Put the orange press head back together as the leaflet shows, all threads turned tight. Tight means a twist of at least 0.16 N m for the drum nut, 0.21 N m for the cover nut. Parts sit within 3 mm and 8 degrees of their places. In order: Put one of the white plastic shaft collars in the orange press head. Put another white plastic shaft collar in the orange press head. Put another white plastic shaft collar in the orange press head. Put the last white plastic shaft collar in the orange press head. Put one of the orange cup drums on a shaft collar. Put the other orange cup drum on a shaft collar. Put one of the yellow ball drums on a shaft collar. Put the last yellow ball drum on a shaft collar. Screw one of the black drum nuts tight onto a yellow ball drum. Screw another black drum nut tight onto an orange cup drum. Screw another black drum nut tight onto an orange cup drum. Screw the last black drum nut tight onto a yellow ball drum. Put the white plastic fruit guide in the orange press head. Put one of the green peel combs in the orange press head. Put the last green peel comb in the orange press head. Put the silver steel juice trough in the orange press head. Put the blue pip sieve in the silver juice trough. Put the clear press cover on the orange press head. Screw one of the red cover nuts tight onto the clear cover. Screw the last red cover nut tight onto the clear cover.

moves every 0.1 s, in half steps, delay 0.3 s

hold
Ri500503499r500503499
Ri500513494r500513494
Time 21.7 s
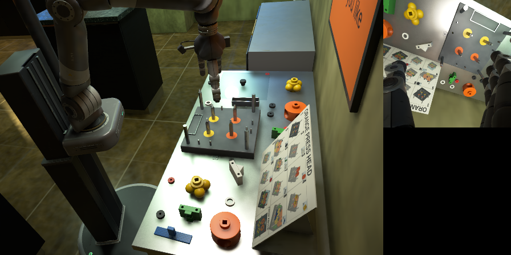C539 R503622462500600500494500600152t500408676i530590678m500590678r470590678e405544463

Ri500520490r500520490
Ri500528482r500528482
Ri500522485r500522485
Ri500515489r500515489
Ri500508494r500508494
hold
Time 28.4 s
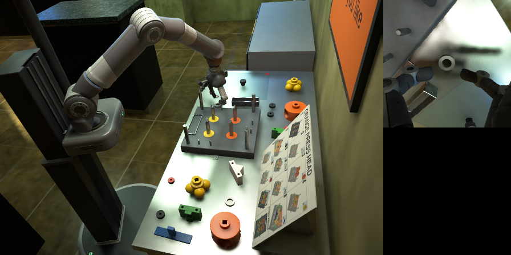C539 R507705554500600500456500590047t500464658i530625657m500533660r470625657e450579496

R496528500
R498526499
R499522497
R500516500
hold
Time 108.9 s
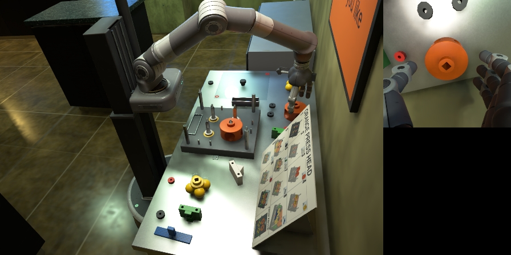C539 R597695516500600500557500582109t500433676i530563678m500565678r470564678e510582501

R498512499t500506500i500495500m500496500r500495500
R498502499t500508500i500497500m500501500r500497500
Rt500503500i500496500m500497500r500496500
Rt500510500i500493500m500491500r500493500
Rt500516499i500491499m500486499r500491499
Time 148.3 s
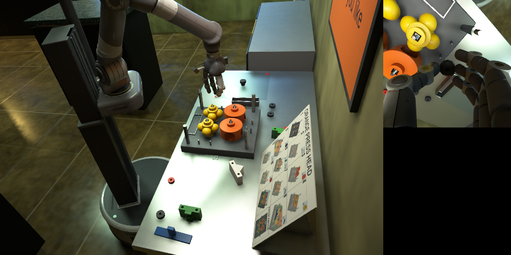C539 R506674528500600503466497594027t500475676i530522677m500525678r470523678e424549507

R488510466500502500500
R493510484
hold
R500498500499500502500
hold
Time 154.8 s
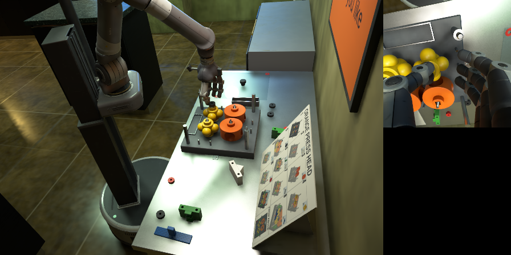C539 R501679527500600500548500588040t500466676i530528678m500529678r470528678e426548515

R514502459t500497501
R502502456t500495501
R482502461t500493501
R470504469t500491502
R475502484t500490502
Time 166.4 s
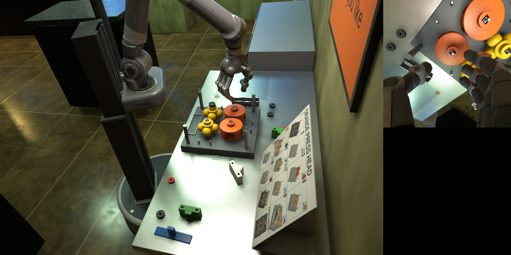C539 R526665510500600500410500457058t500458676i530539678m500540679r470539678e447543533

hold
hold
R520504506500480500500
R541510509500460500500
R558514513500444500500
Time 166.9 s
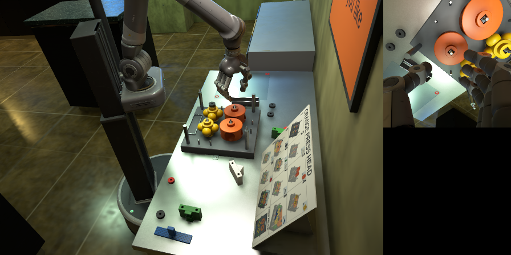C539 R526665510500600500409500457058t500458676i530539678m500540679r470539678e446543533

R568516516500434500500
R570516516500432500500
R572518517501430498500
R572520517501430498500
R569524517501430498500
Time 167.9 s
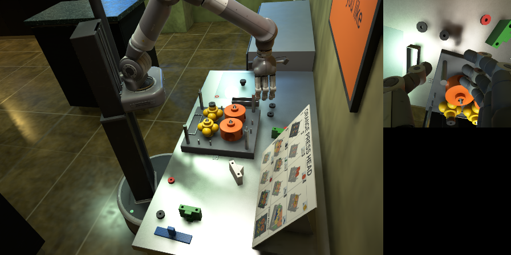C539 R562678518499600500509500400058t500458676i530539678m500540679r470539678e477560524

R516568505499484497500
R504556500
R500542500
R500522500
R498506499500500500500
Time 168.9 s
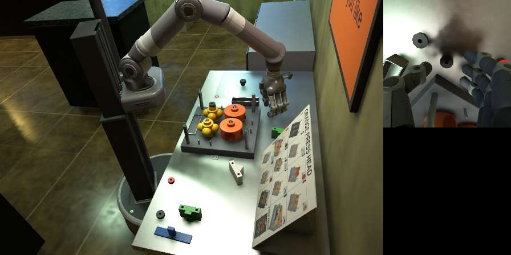C539 R569700520500600500534500406058t500458676i530539678m500540679r470539678e489573521

R500528500t500512500i500488500m500488500r500488500
R500524500t500502500i500499500m500499500r500499500
R500516500t500505499i500497499m500498500r500497499
Rt500501500i500499500r500499500
R500502500t500505499i500496499m500497499r500496499
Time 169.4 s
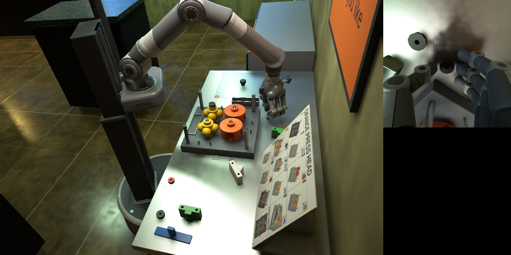C539 R569707520500600500538500407032t500471676i530526678m500526678r470526678e492576521

Rt500508498i500495499m500495499r500495499
Rt500511497i500494499m500494499r500494499
Rt500509497
R500500500t500508497i500496499m500492498r500496499
R500494500t500507498i500497499m500490498r500497499
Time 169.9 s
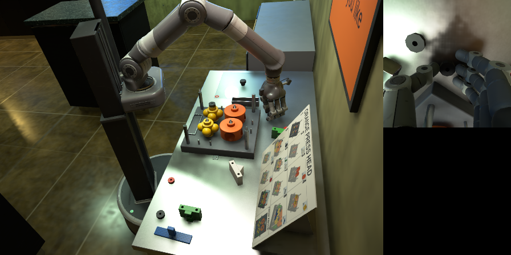C539 R569708520500600500538500407028t500475675i530522677m500526678r470522677e492577521

R500484500i500498500
R500474500t500505499m500490498r500499500
R500466500e485484493
R500470500t500504499m500492498r500501501e487486494
R498478499t500503499i500501500m500493498
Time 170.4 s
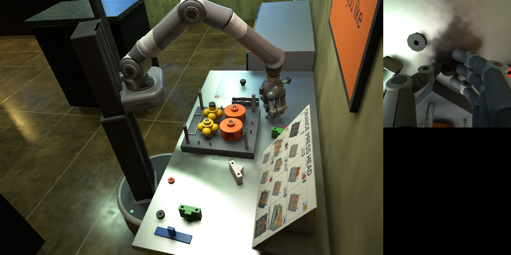C539 R569705520500600500538500407027t500476674i530518677m500527679r470518676e491575521

R499486502t500502500i500502501r500502501
Rt500501500m500494498
Rt500501500
Rt500501500i500502500m500495499r500502500
R500496500t500501500
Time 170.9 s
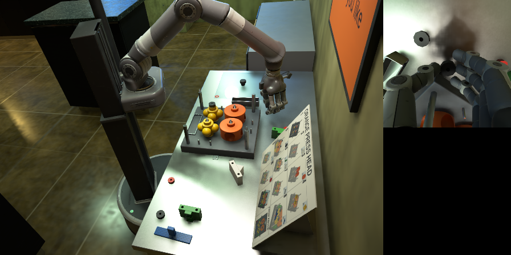C539 R569700520500600500538500407028t500475675i530519677m500526678r470519677e489572520

R500478500500498500500t500501500m500496499
R500454500m500495499
R494430499500496500500t500502499
R488414497500490500500t500503499
R474408493500478500500
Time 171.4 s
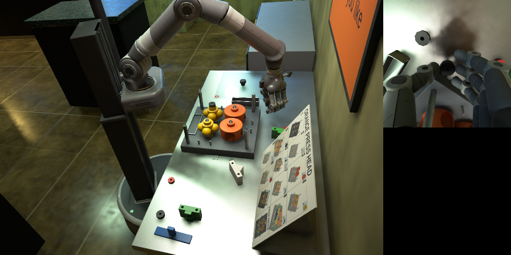C539 R569695520500600500539500408029t500474676i530521677m500526678r470521677e487570521

R459408486500464500500t500504499i500499500r500499500
R437420480498446499500
R422438475498432499500
R414462475498426499500m500495498
R413482474500424500500
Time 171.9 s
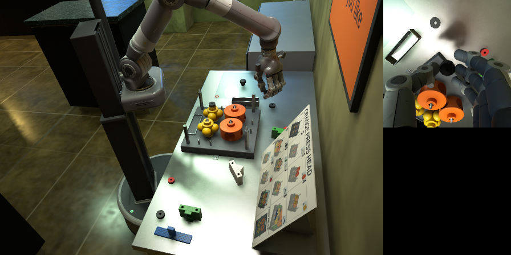C539 R559671517502600499563498423029t500474676i530520677m500525678r470520677e470556521

R411494473500424500500t500502499
R413502474500426500500i500501500m500496499e430474499
R419514475500432500500m500495499
R433526479500442500500t500503499
R459536486500462500500t500505499i500499500m500494499
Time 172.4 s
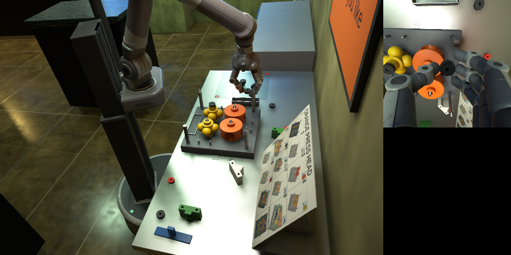C539 R535665510504600500599496484029t500474676i530520677m500525678r470520677e448545521

R480538494500480500500r500499500
R492524497
hold
Rt500503499m500495498
Rt500502499i500501500r500501500
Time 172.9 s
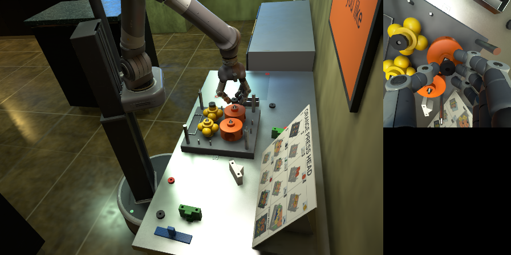C539 R524673506505600501599495516028t500474676i530520677m500526679r470519677e444544520

Rt500501500m500496499r500502501
R500506500499500502500
R500512500m500495499r500501500
R500514500t500503499
R500514500498500499500t500503499m500496499
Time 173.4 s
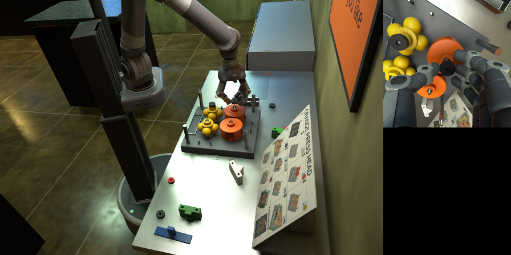C539 R524674507504600501599496516029t500474676i530520677m500526678r470521678e445544520

R500512500
R500510500
R501506498
R500504500500506500500m500495499
R499502502500540500500
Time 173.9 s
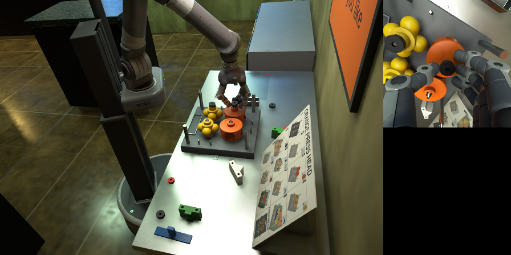C539 R524677506504600500599496516029t500474676i530520677m500525678r470521677e446545519

R499500502500576500500
R502500501500590500500
R502500501500594500500
R500500500500576500500
R500500500500536500500m500497499
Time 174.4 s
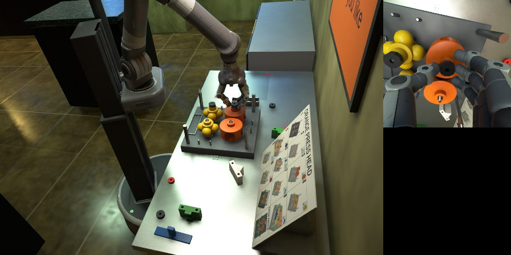C539 R525678507504600498595496469027t500474675i530521677m500524678r470521677e448545522

Rt500501500
hold
R500500500500500500500
hold
R504500498t500501500m500498500
R515502495501500503500t500501500m500499500
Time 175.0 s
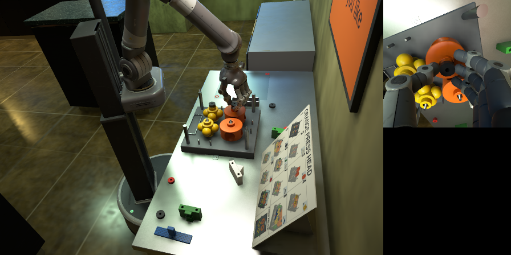C539 R525678507503600497578496438027t500474676i530521677m500524678r470521677e449545524

R525502497502500504500t500499500i500502500m500502500r500502500
R531502503503500502500t500499499i500503500m500504500r500503500e522512481
R536502503502500501500t500499499i500505500m500506500r500505500
R540502497502500501500t500500499i500506500m500505500r500506500
R542500486i500506501r500506501
R535500470500500500500t500503499
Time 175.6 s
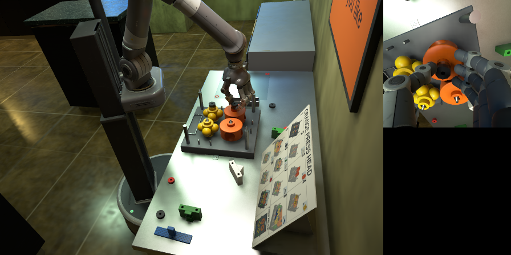C539 R529678507501600499578499438035t500467677i530522677m500526678r470523677e454548520

R520500461
R500500455t500504499r500501500
R479502458t500502499i500501500
R465502469
R458502483t500496501
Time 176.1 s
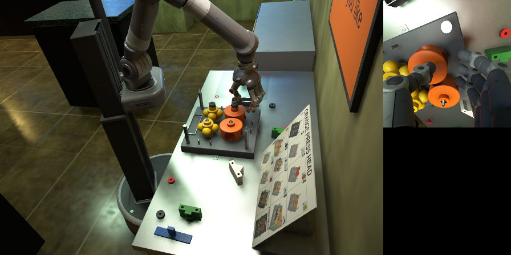C539 R538678502500600500578500437038t500469676i530529678m500530678r470529678e459551516

R456502498t500494502
R460502515t500492502
R471502531t500491503
R485502543t500490503
R504502547t500491502
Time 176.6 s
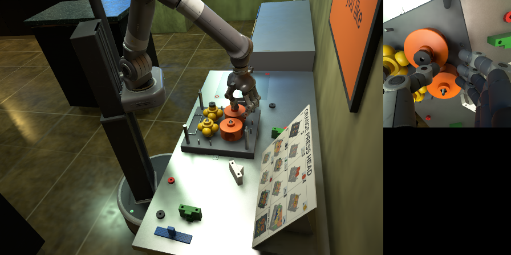C539 R529678495500600500578500438033t500474674i530529678m500530678r470529678e453548517

R520500543t500494501
R529500532t500498500
R535500520t500501500
R539500506t500503500
R537500490t500506499
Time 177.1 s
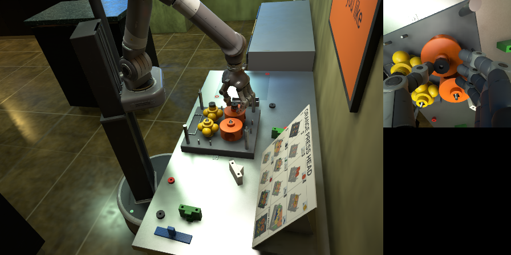C539 R528679505500600500578500438045t500462677i530529678m500530678r470529678e453547520

R531500472t500507499
R517502461t500507499
R497500456t500507499
R477500457t500505499e486498482
R465502469
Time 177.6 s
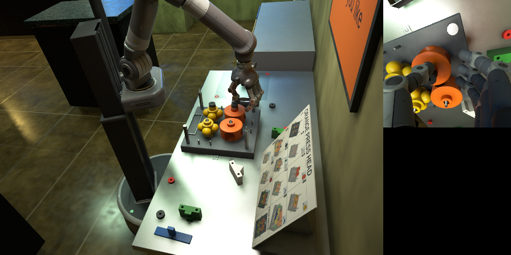C539 R537679504500600500578500438042t500465677i530529678m500530678r470529678e459551517

R460502485t500498500
R457502501t500496501
R460502515t500494501
R468502529t500491502
R482502543t500490502
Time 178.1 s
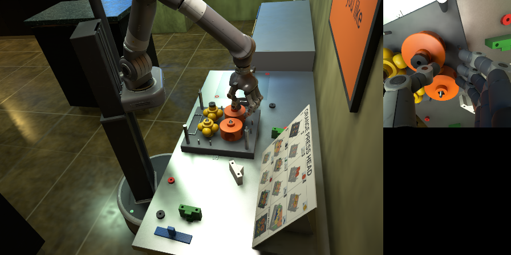C539 R531678495500600500578500438032t500475674i530529678m500530678r470529678e454549516

R500502549t500489503
R520500548t500491502
R532500536
R535500520t500501500
R538500503t500503500
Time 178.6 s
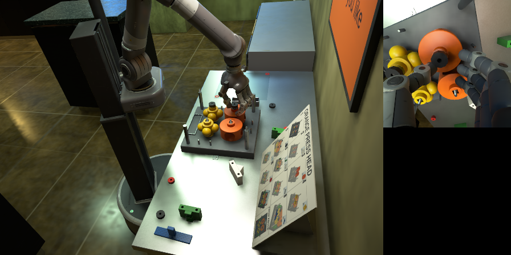C539 R526679503500600500579500438042t500464677i530529678m500530678r470529678e452547520

R537502490t500505499
R533500474t500506499
R517500461t500507499
R496500457t500506499
R478502460t500504499
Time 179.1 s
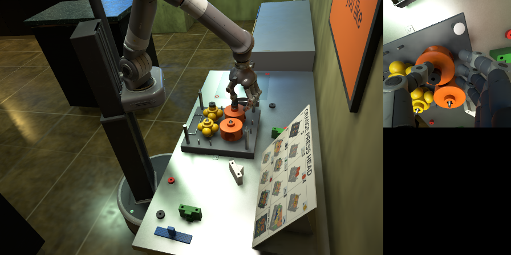C539 R536679506500600500578500438043t500464677i530529678m500530678r470529678e459551517

R465502469
R458502483t500497500
R455502500t500495501
R460502515t500494502
R469502530t500492502
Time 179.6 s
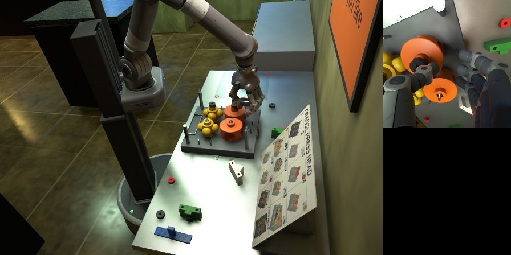C539 R533679496500600500578500438033t500474674i530529678m500530678r470529678e456550515

R480502535t500490503
R492502528t500490502
R501500517t500491502
hold
hold
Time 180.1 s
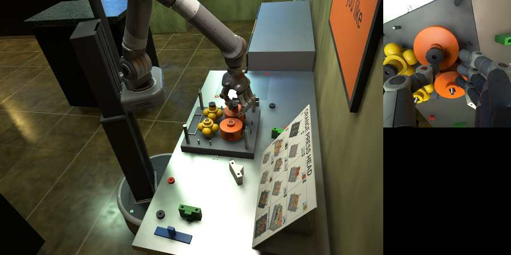C539 R525679500500600500579500438039t500467676i530529678m500530678r470529678e451547519

R506500518t500501500
R512500534t500502500
R521500534500498500500t500503500
R532500525t500505499
R539500510500498500500t500506499e523514486
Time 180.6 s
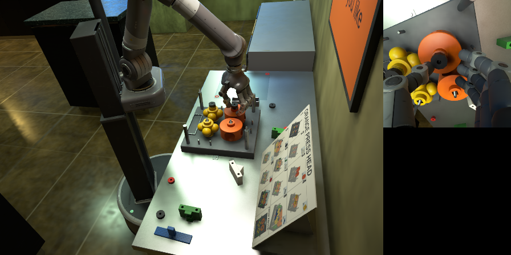C539 R526679503500600500578500438044t500463677i530529678m500530678r470529678e452547520

R540500497t500506499
R536500480501498498500t500506498
R527500468501496498500t500507498
R507500459500496500500t500506498
R487500457500496500500
